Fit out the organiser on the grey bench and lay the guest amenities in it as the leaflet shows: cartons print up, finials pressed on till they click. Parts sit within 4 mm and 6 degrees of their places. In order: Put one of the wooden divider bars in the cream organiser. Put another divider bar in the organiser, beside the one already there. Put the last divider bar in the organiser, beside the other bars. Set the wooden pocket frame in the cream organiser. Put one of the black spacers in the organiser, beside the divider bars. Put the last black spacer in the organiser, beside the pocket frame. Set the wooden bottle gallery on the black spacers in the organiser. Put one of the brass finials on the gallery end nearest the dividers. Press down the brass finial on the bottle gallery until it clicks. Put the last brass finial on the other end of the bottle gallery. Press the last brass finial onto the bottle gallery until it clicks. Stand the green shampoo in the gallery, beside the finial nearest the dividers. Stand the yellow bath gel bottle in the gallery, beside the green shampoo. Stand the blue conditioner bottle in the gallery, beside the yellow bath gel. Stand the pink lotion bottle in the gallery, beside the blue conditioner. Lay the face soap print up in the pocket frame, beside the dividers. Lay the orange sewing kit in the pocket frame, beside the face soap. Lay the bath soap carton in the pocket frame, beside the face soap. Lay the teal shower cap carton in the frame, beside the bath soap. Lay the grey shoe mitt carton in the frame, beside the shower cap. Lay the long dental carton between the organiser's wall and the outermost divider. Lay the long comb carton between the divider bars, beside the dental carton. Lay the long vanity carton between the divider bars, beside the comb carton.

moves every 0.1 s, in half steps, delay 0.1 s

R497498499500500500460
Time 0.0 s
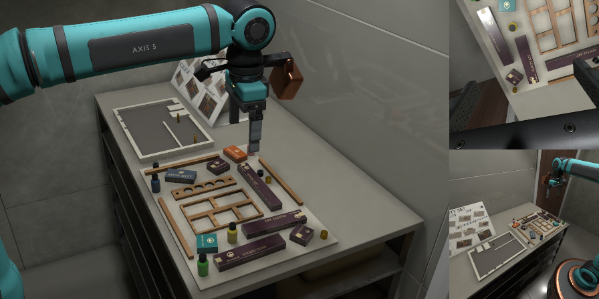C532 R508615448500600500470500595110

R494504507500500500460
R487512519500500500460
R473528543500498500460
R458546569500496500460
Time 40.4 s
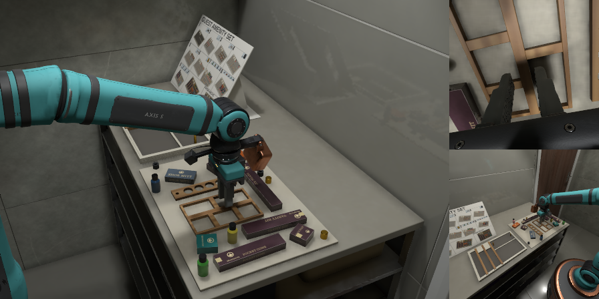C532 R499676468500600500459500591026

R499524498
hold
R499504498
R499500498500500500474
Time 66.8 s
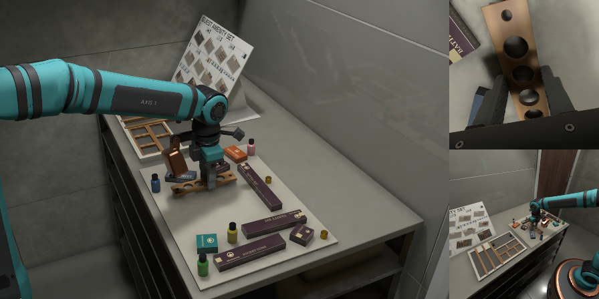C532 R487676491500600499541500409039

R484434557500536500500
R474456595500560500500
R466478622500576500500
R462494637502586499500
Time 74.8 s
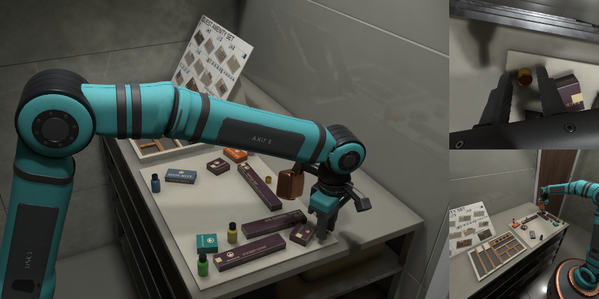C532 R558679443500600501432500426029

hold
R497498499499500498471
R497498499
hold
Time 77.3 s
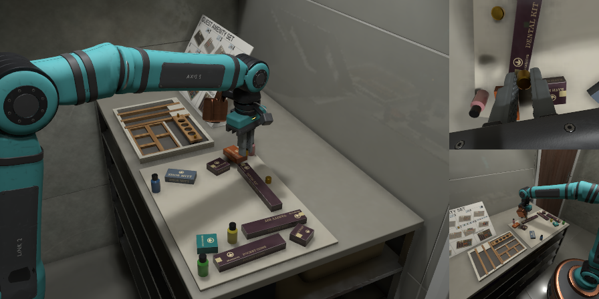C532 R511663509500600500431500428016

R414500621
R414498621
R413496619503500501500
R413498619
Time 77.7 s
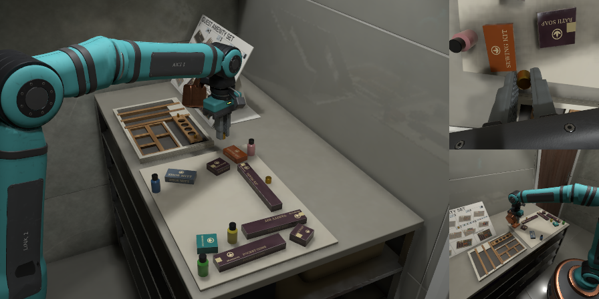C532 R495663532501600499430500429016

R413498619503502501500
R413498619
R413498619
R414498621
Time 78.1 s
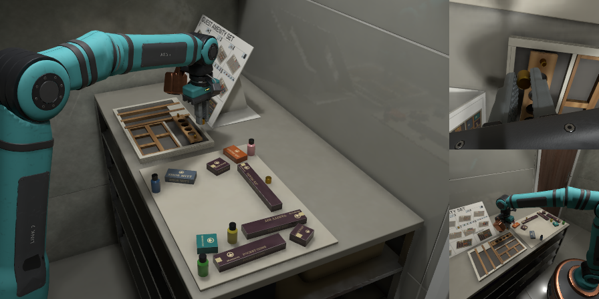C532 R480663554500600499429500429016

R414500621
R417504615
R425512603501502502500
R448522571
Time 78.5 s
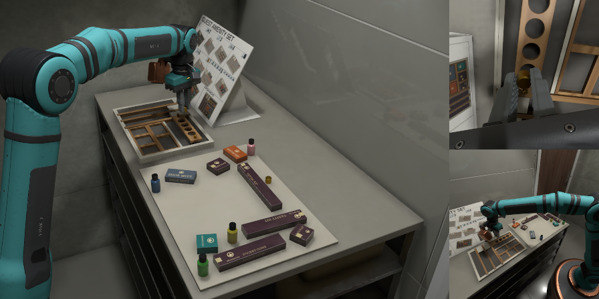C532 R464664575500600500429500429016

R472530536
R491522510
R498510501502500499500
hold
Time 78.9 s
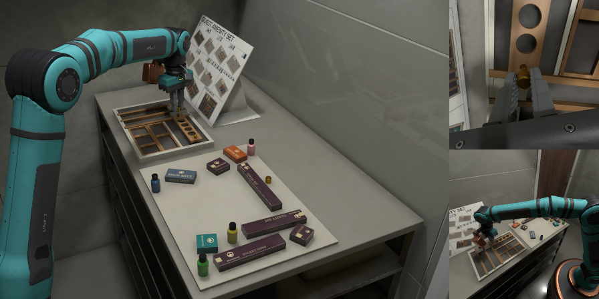C532 R459669582500600500429499430016

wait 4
R498496496
hold
hold
R498496496
hold
hold
R501500497
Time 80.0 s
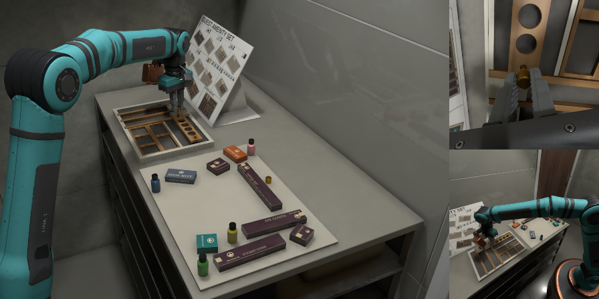C532 R459669582500600500429500430016

R501506497
R501510497
R498508496
R498508496
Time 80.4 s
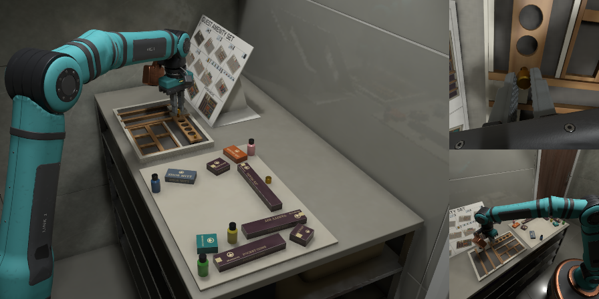C532 R460670582500600500429500430016

R498508496
R499510498
R499512498
R499514498
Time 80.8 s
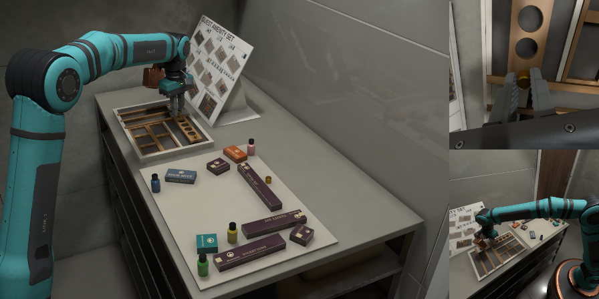C532 R460673582500600500429500430016

R499516498
R499516498
R499518498
hold
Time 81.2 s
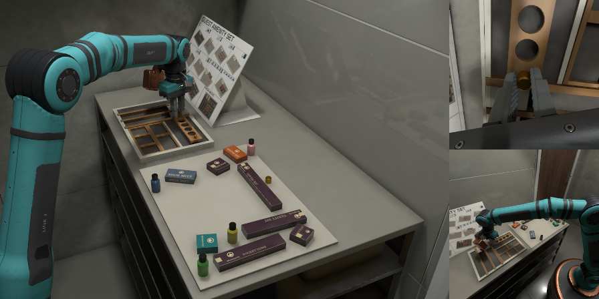C532 R460674582500600500429501430016

hold
hold
R499500498
R499492498
R499490498
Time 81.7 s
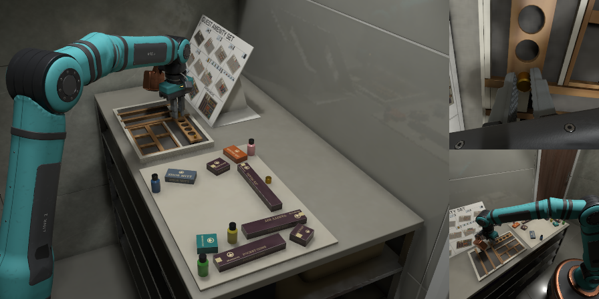C532 R460675582500600500429500430016

R498490496
hold
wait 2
R499500498
R499502498
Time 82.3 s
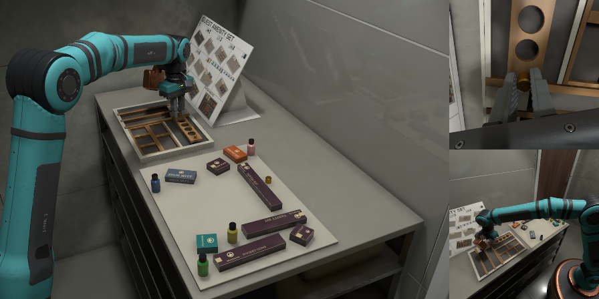C532 R460674582500600500429500430016

hold
R499498498500500500510
R499496498500500500507
hold
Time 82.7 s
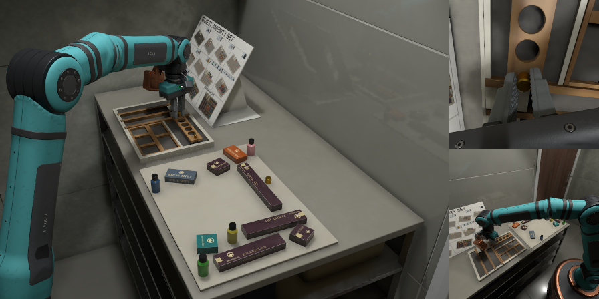C532 R460675582500600500429500430023

hold
R498494496
R498482496
R497470499
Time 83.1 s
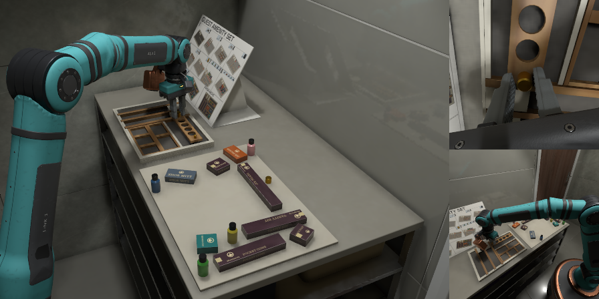C532 R460675582500600500429500430023

R497466499
R497470499
hold
R499490498500500500477
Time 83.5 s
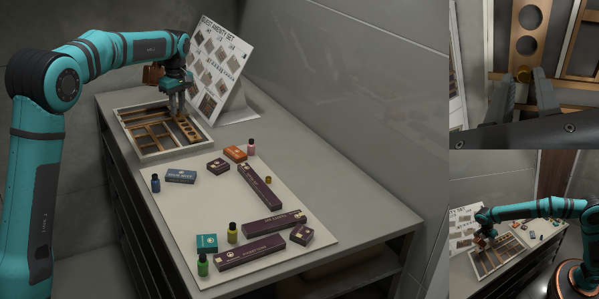C532 R460670582500600500429500430023

hold
hold
hold
hold
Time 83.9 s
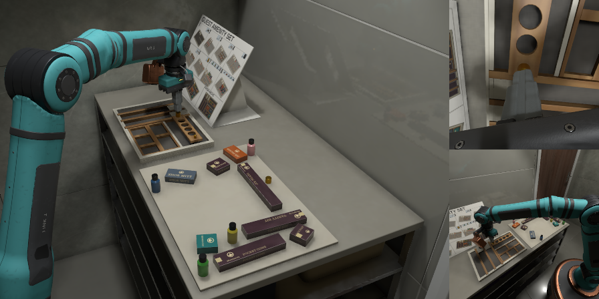C532 R460669582500600500429500430000

R499502498
R499508498
R499514498
R498516496
R498516496
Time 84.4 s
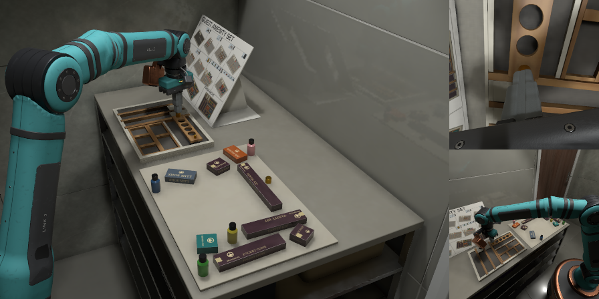C532 R460671582500600500429500430000

R498522496
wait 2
R498512496
R498504496
R498496496
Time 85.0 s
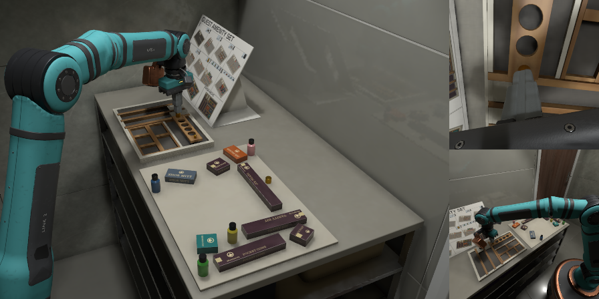C532 R460671582500600500429500430000

R498488496
hold
R498488496500500500524
hold
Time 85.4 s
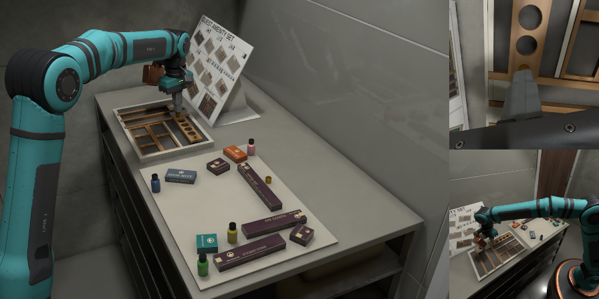C532 R460670582500600500429500430000

R499496498
hold
R499498498
R499506498
R499516498
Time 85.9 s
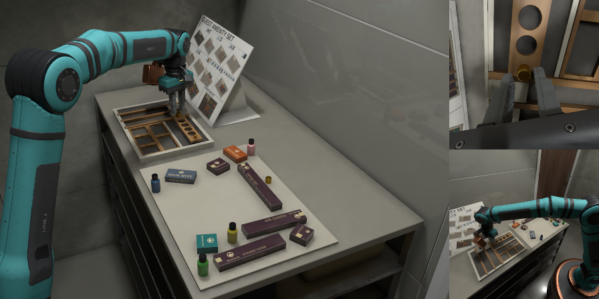C532 R460670582500600500429500430024

R499520498
R499518498
hold
R499502498502500499476
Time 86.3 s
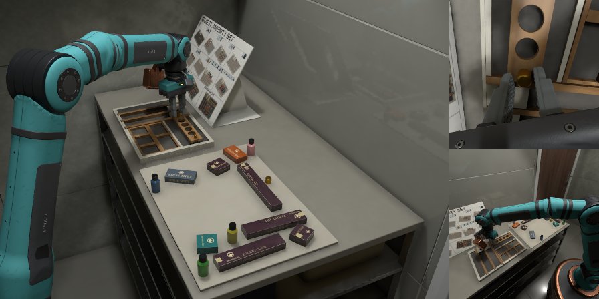C532 R460673582500600500429500430024

hold
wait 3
R499492498
R499490498
hold
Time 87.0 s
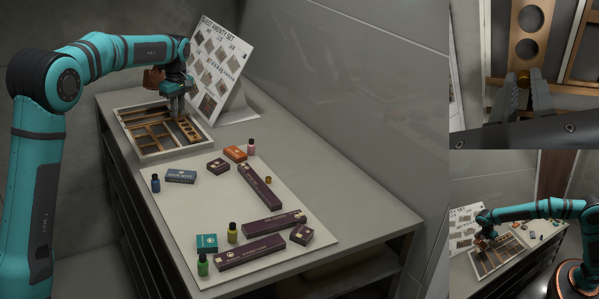C532 R460674582500600500429500430016

hold
R499492498
R499496498500500500510
R499496498500500500505
R499496498
R499484498
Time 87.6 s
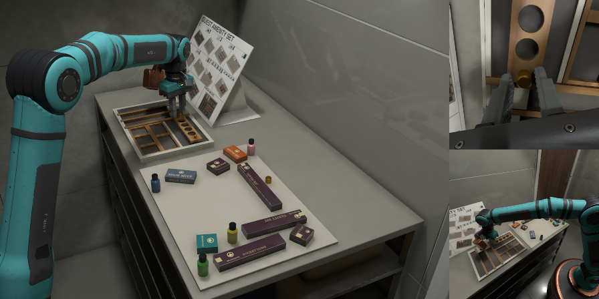C532 R460674582500600500429500430026

R501468493500498500500
R515452476500492500500
R534448454500486500500
R556458429500480500500
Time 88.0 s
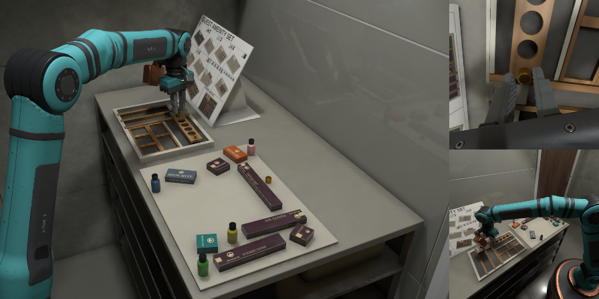C532 R460669581500600500430500428021

R569474413500474500500
R577486402500470500500
R579494402500470500508
R579496402499470498500
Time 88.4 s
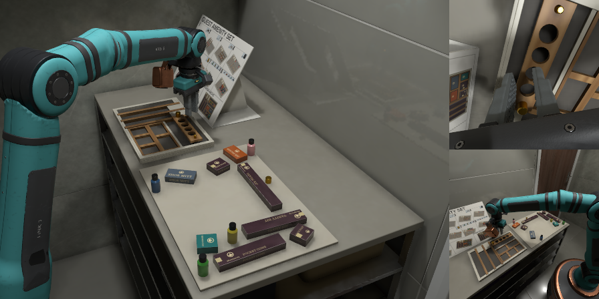C532 R474664565500600500444500417021

R579498402499470498500
R578496400499470498500
R580498399500470500500
R580498399500470500500
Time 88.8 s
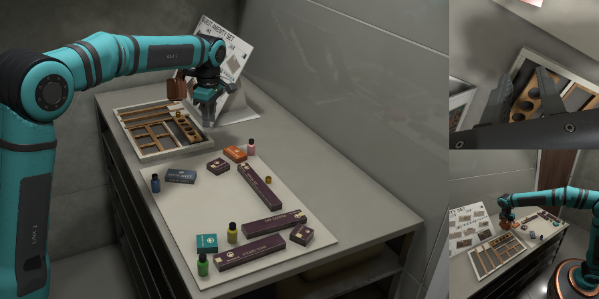C532 R487664549500600501459500409029

R579498402499470498500
R579496402499470498500
R579496402497470499500
R580498399497470499500
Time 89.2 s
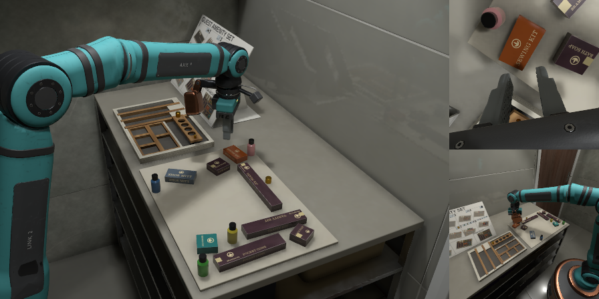C532 R503664529500600501479501402029

R580498399499470498500
R579498402499470498500
R579502402499470498500
R573518409499472498500
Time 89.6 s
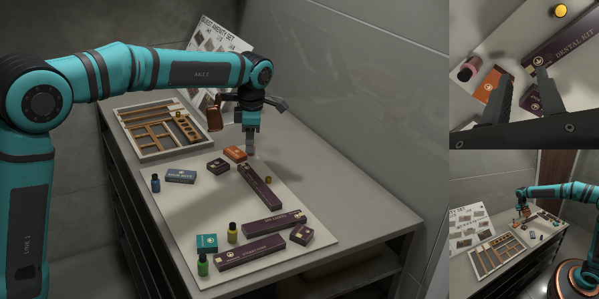C532 R516664513500600501496501400029

R567536418499476498500
R545542443497484499500
R524540470497492499500
R508526488
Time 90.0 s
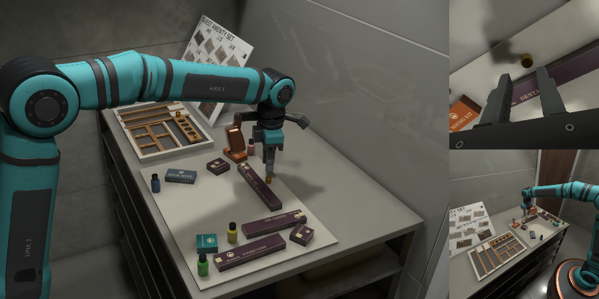C532 R528669499500600501512501401029

hold
R499500498500500500500
hold
hold
R498512501
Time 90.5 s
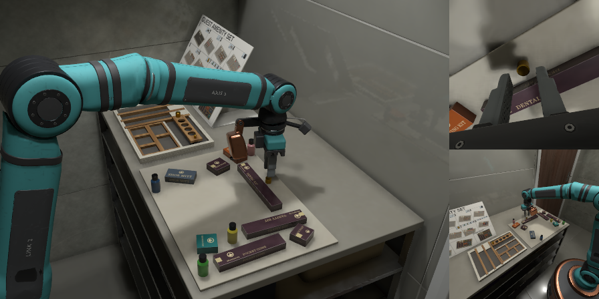C532 R529673497500600500513500401029

R498526501
R498536501
R497536499
R497524499
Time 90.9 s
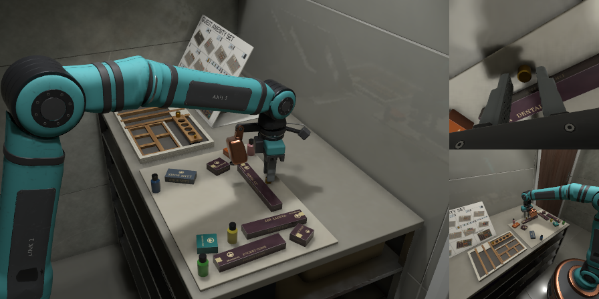C532 R529677498500600500513500401029

R499512498
hold
R498498496500500500471
hold
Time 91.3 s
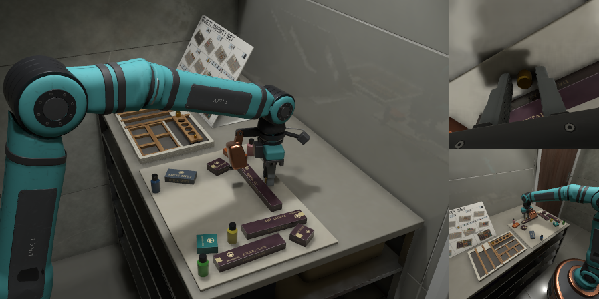C532 R529681498500600500513500401029

hold
hold
R499496498
R499480498
R497462499
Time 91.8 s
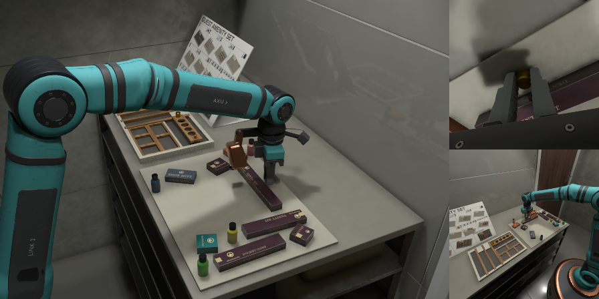C532 R529681498500600500513500401016

R495438502
R487422510
R465424531
R440438553500502500500
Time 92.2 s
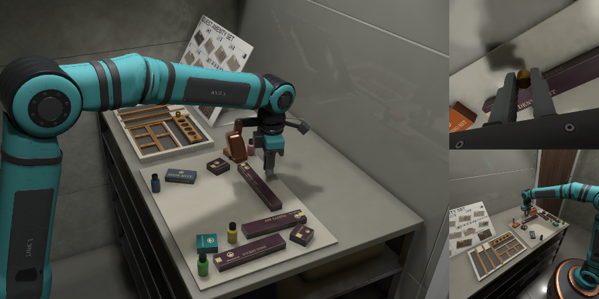C532 R528671499500600500513500401016

R418462571
R406480583
R401494588503502501500
R401498588
